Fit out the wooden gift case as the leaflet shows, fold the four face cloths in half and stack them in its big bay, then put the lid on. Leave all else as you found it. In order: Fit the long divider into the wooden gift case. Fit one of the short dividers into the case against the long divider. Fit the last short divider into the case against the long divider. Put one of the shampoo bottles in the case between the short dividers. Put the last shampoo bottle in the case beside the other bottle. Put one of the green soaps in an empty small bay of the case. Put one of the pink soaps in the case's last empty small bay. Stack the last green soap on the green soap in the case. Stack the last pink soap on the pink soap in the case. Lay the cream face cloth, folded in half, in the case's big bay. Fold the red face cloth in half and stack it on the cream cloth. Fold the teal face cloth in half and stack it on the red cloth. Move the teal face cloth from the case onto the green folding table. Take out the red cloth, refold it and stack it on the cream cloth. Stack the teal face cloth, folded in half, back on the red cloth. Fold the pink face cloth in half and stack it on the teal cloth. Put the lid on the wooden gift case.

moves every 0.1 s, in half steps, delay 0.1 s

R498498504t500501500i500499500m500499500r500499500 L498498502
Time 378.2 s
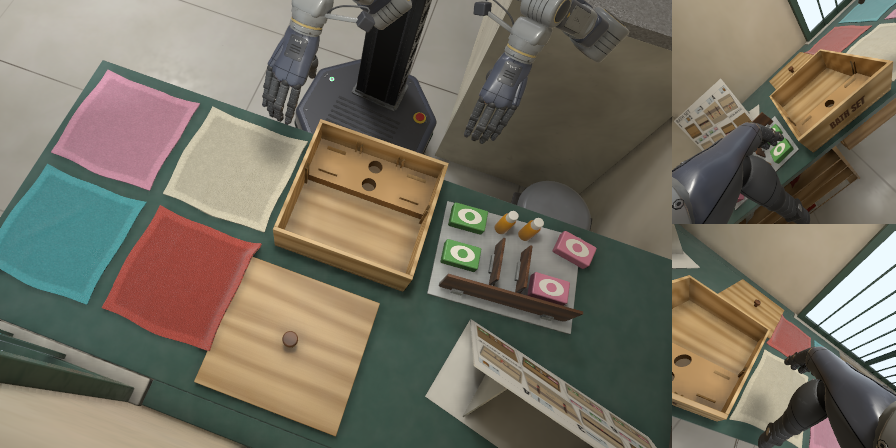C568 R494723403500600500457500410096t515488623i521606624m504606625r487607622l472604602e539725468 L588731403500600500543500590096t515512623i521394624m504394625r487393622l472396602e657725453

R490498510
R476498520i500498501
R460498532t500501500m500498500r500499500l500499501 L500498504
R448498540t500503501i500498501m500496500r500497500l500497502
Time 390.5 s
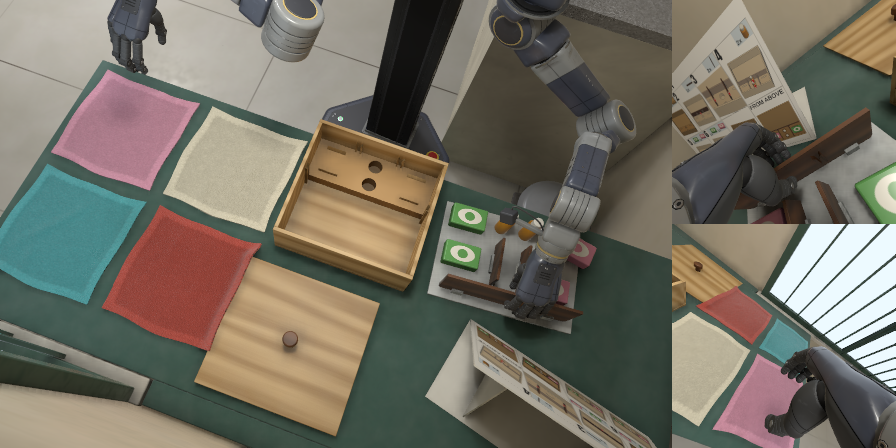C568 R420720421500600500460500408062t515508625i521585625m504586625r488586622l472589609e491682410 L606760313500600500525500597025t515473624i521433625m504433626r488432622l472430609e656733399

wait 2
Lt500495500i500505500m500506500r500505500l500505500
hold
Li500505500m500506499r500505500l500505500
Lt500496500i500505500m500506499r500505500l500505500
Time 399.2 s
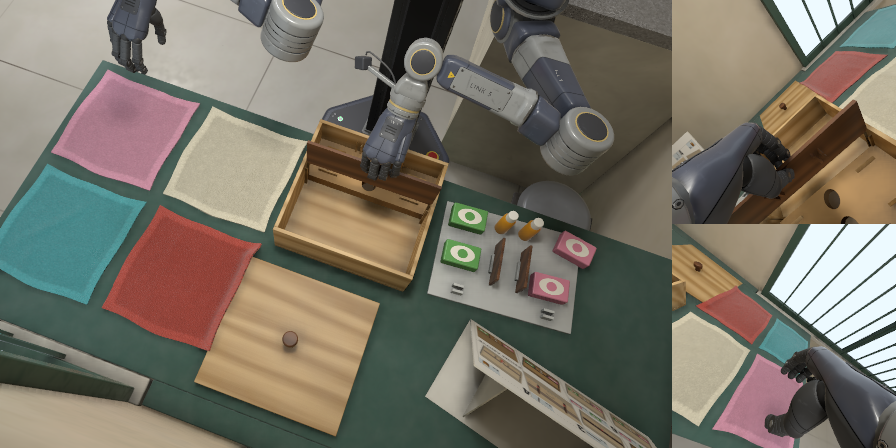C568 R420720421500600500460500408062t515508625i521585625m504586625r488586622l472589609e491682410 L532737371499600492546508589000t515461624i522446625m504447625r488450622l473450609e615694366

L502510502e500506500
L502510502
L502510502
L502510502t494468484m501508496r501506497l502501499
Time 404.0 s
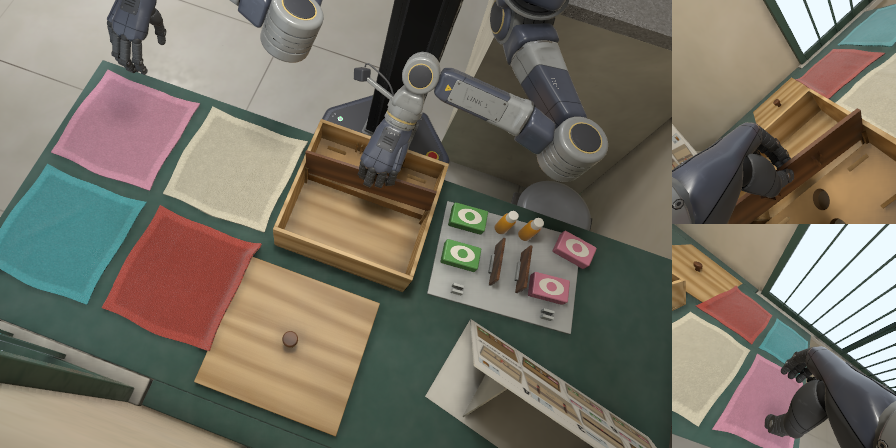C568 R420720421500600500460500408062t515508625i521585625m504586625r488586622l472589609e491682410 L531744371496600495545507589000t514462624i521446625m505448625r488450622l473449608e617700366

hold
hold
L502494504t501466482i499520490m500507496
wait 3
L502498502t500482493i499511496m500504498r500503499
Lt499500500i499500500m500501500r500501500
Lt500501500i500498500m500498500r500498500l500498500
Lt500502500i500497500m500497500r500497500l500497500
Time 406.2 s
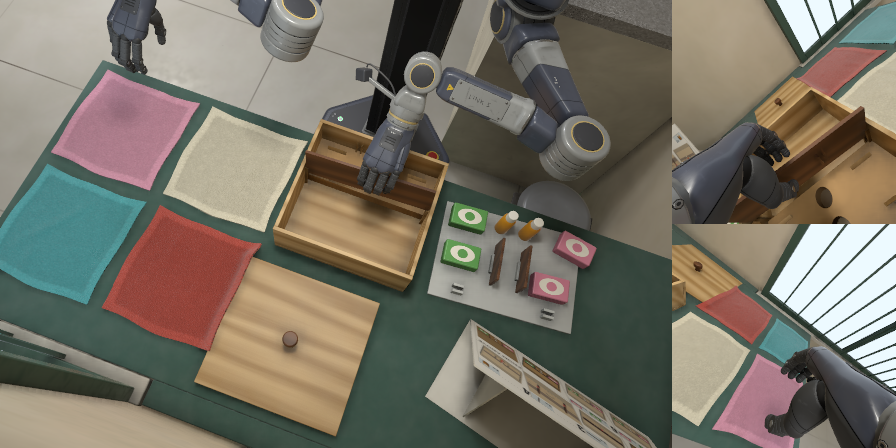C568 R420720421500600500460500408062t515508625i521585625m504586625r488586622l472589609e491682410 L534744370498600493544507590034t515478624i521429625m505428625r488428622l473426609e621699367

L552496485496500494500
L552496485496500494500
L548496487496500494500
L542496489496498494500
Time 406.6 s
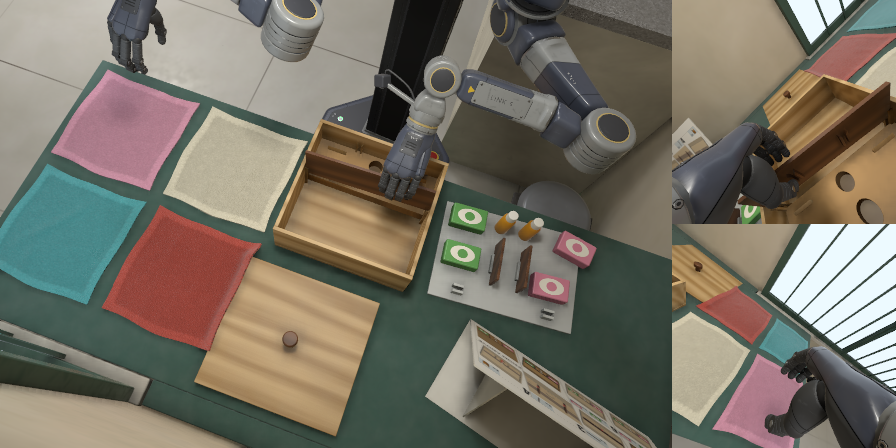C568 R420720421500600500460500408062t515508625i521585625m504586625r488586622l472589609e491682410 L545743367502600490544508589034t515478624i521429625m505428625r488428622l473426609e632698370

L530498493
hold
hold
hold
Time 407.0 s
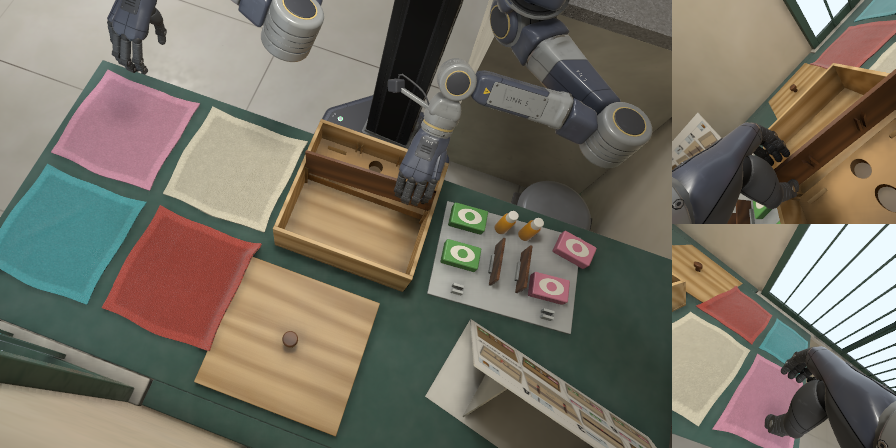C568 R420720421500600500460500408062t515508625i521585625m504586625r488586622l472589609e491682410 L551743365504599489544508590034t515478624i521429625m505428625r488428622l473426609e636698372

hold
Lt500494500i500504500m499503500r500504500l500504500
Lm499504500r500505500l500505500
Lt500494500i500504500r500505500l500505500
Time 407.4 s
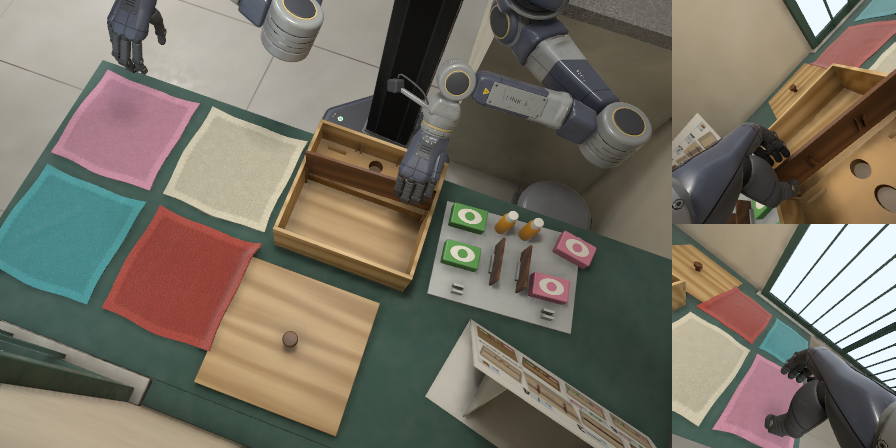C568 R420720421500600500460500408062t515508625i521585625m504586625r488586622l472589609e491682410 L550743365504599489544508590028t515474625i521432625m504431625r488431622l473429609e636698372

Lt500495500i500505500m500504500r500505500l500505500
Lt500495500m500504500r500505500l500505500
Li500505500m500504500r500505500l500505500
Lt500496500i500505500m500504500r500505500l500505500
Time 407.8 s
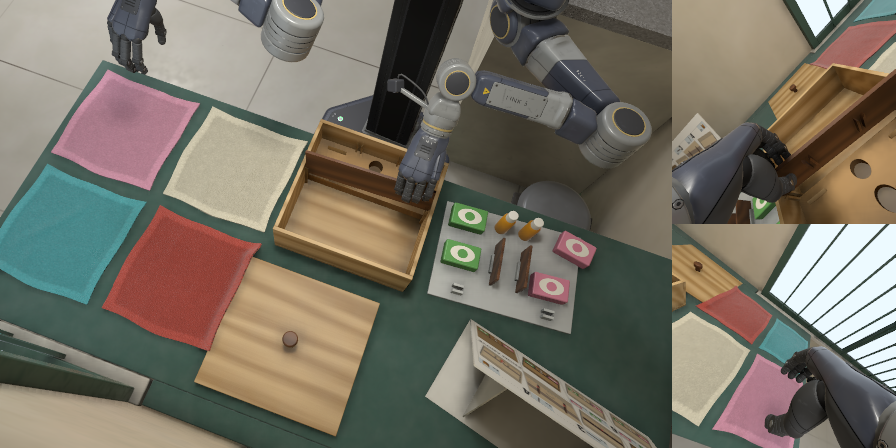C568 R420720421500600500460500408062t515508625i521585625m504586625r488586622l472589609e491682410 L550743365504599489544508590017t515468625i521437625m504435625r488437622l473435609e636698372

Lt500496500i500505500m500504500r500505500l500505500
Lt500495500i500505500m500504501r500505500l500505500
Lt500495500i500505500m500504500r500505500l500505500
Lt500495500i500505500m500505500r500505500l500505500
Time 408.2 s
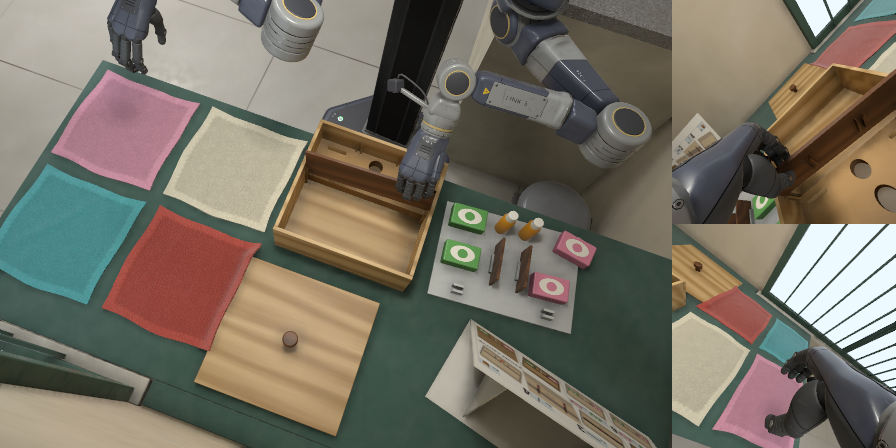C568 R420720421500600500460500408062t515508625i521585625m504586625r488586622l472589609e491682410 L550743365504599489544508590007t515463625i521442626m504440625r488443622l472441609e636698372

Lt500495500i500502500m500505500r500506500l500505500
Lt500500499i500500499m500505500l500504500
Lm500505500r500501499
Lt500495499i500503500m500501500r500502499l500502500
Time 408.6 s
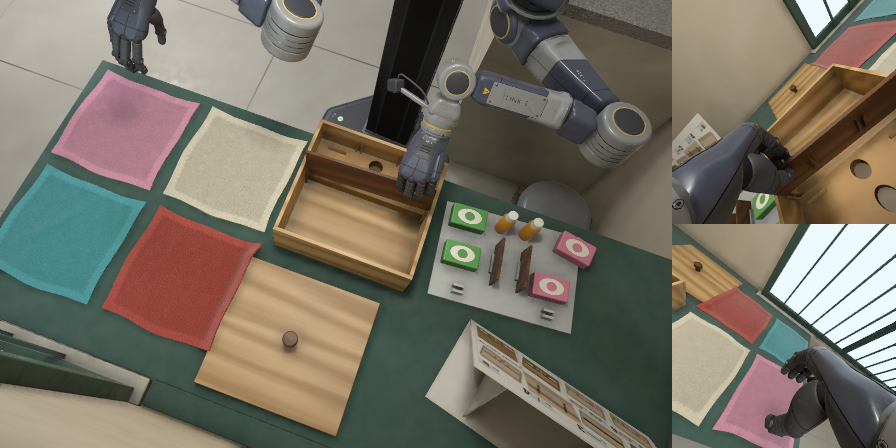C568 R420720421500600500460500408062t515508625i521585625m504586625r488586622l472589609e491682410 L550743365504599489544508590004t515463625i521443625m504445626r488447622l472447609e636698372

Lt501481494i499510497m501503498r500503499
Lt503468487i499517494m501506496r500504498
Lt505461479i498521490m501510494r501506497
Lr501507497
Li497521490r501506497l501502499
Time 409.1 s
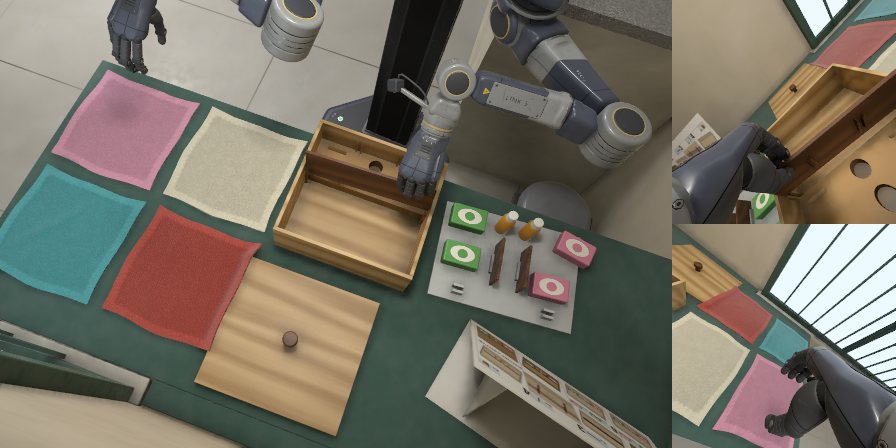C568 R420720421500600500460500408062t515508625i521585625m504586625r488586622l472589609e491682410 L551743365504599489544508590000t516460625i523444626m504446625r487447622l472447609e636698372

hold
hold
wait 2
L500498498
hold
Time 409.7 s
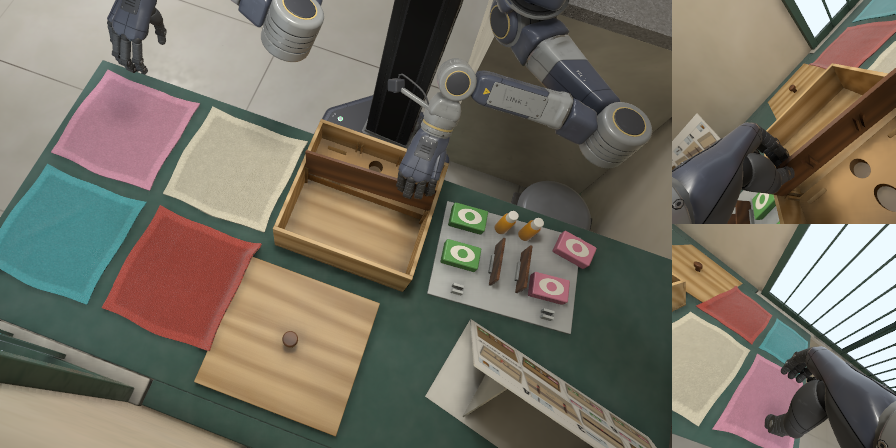C568 R420720421500600500460500408062t515508625i521585625m504586625r488586622l472589609e491682410 L550743365504599489544508589000t516459625i520444626m504445625r487447622l472448609e636698372

hold
hold
L502500500
L502504500502498502500
L502506500
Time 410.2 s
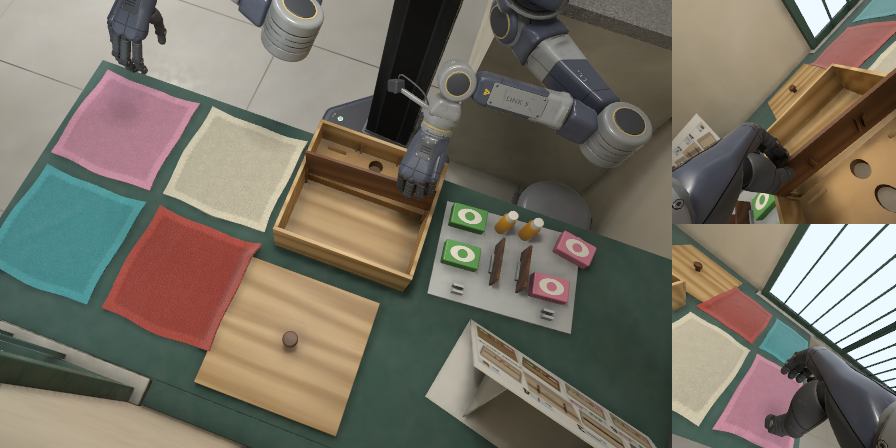C568 R420720421500600500460500408062t515508625i521585625m504586625r488586622l472589609e491682410 L550743365503599490544508589000t516460625i520445626m504446625r487447622l472448609e636699372

L504508498502498502500
L504512498504498504500
L504510498
L504506502502500502500e508500504
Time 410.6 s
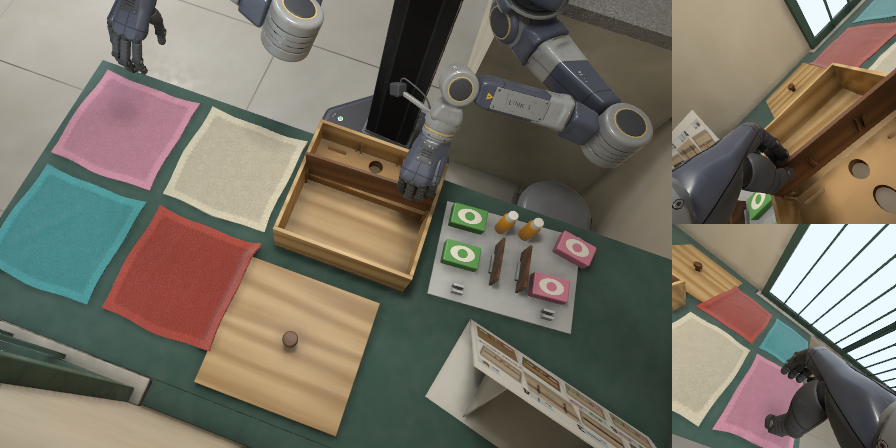C568 R420720421500600500460500408062t515508625i521585625m504586625r488586622l472589609e491682410 L551745364501600492544506590000t516460625i520444626m504446625r487447622l472448609e638701373

L504504502502500502500
L502504500502498504500t504463480i499522489
L502506500
L504506500502498502500
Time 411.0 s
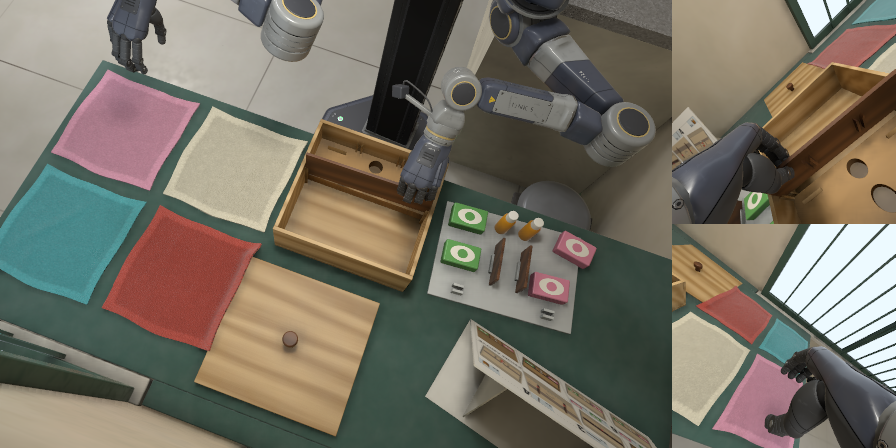C568 R420720421500600500460500408062t515508625i521585625m504586625r488586622l472589609e491682410 L551747364499600494544506590000t516460625i521445626m504446625r487447622l472448609e640702374

L502506500502498502500
hold
L502500502500500502500
hold
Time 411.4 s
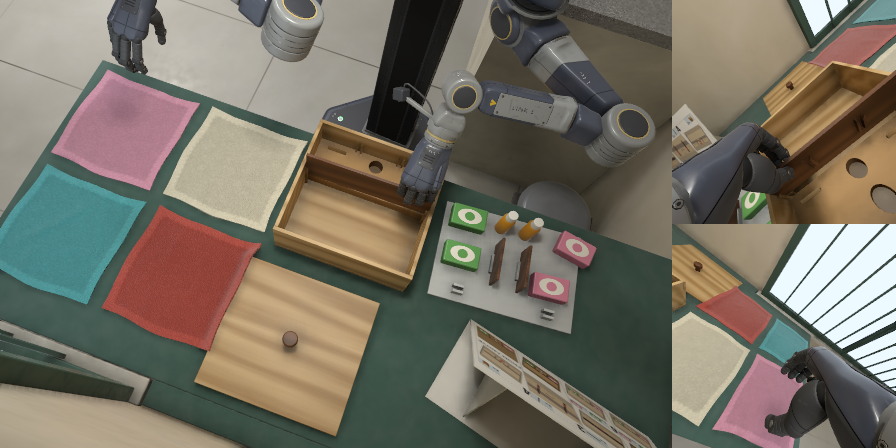C568 R420720421500600500460500408062t515508625i521585625m504586625r488586622l472589609e491682410 L551748364498600495543505590000t516460625i521445626m504446625r487447622l472448609e641703375

hold
hold
L502502502
L502508502500498502500
L502510502
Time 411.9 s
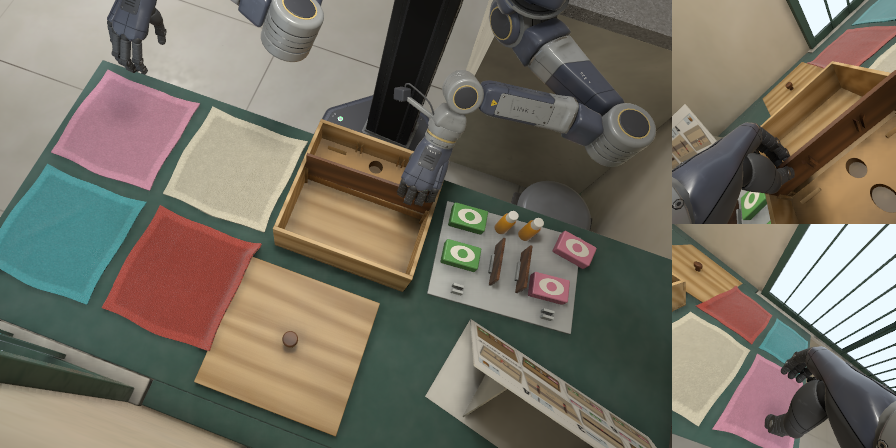C568 R420720421500600500460500408062t515508625i521585625m504586625r488586622l472589609e491682410 L551748364498600495544505590000t516460625i521445626m504446625r487447622l472448609e642704375

L500510502
L500510502l499501500
L500510502
L500510502
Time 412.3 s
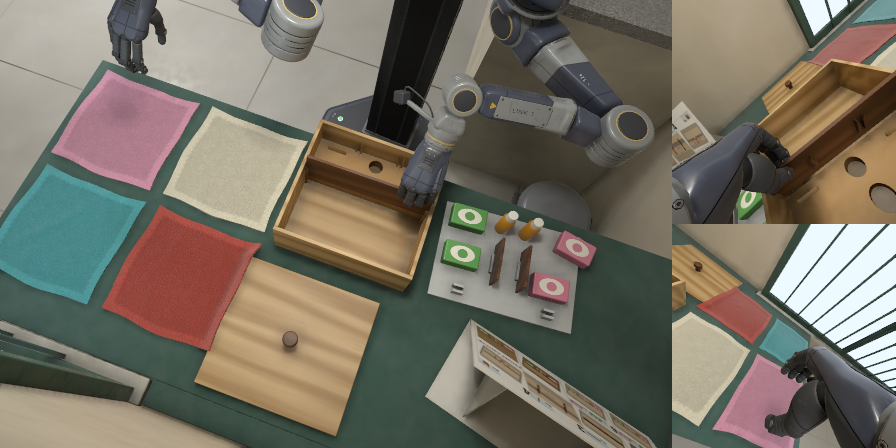C568 R420720421500600500460500408062t515508625i521585625m504586625r488586622l472589609e491682410 L551751364497600495543505590000t516460625i521445626m504446625r487447622l472448609e642705376

L500510500
L502510500
L502510502i498522489m500509496r501505498l501502500
L500510502
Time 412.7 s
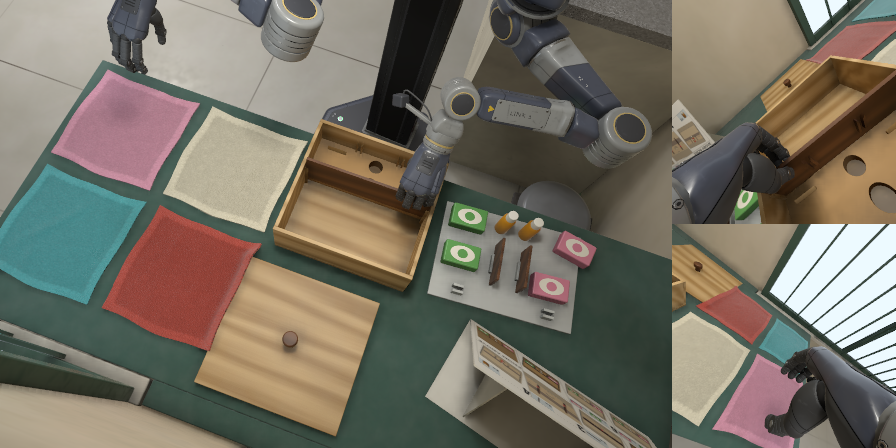C568 R420720421500600500460500408062t515508625i521585625m504586625r488586622l472589609e491682410 L551753364497600495543505590000t516460625i521445626m504446625r487447622l471448609e642707376

L500508502
L502508502
L502510502
L500510502
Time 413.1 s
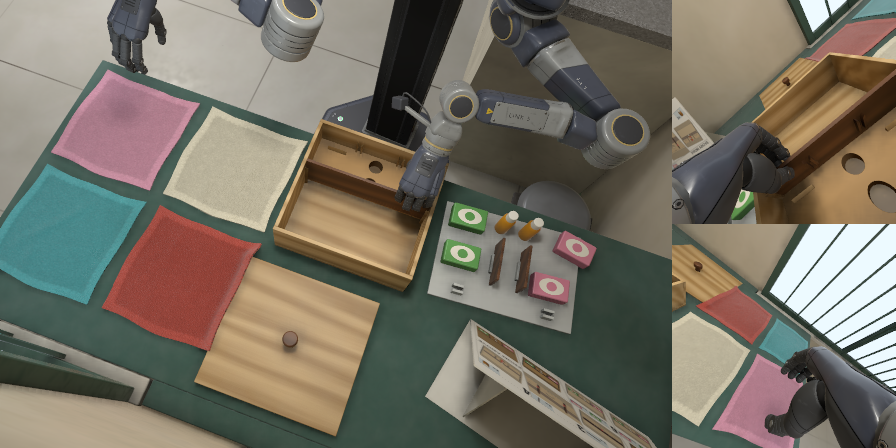C568 R420720421500600500460500408062t515508625i521585625m504586625r488586622l472589609e491682410 L551756364497600495543505590000t516460625i522445626m503446625r487447622l471448610e642708376

L500510502
L500510502e502502500
L502510500e502498500
L502510502
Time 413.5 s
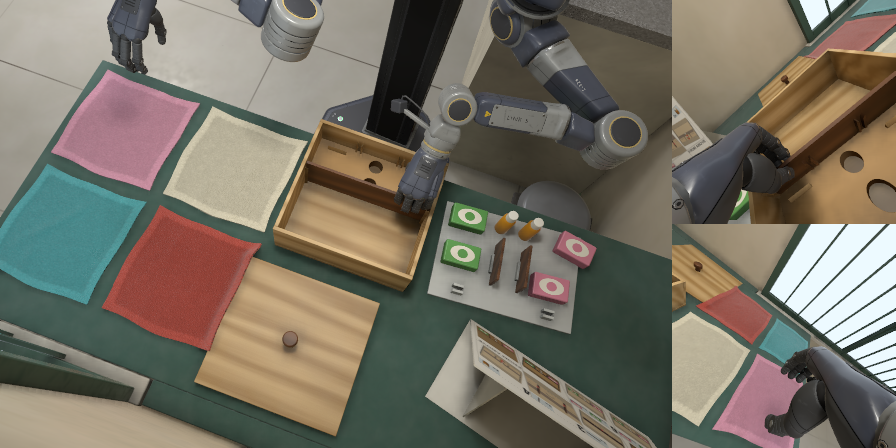C568 R420720421500600500460500408062t515508625i521585625m504586625r488586622l472589609e491682410 L551758364497600495543505590000t516460625i522445626m503446625r487447622l471448610e642709376

L500510502t503463480l502501499
L500508502
L500508502
Ll502503499
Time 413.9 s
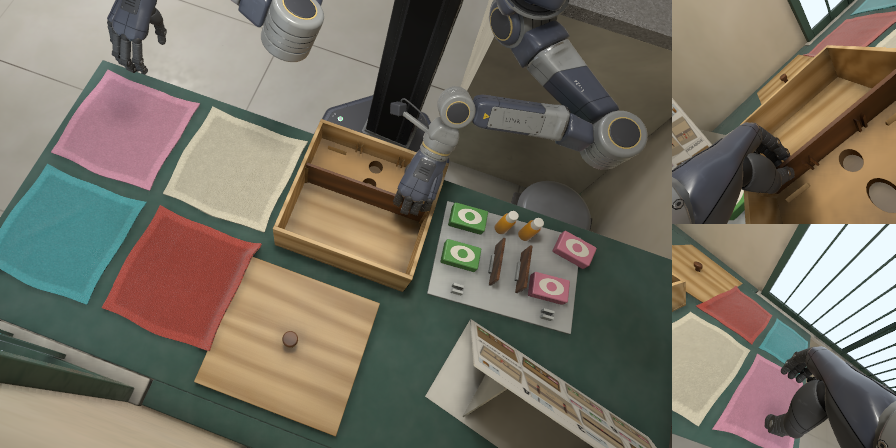C568 R420720421500600500460500408062t515508625i521585625m504586625r488586622l472589609e491682410 L551760364497600495543506590000t515460625i522445626m503446625r487447622l472448609e642710376

L500508502502500500500
hold
hold
L500500502
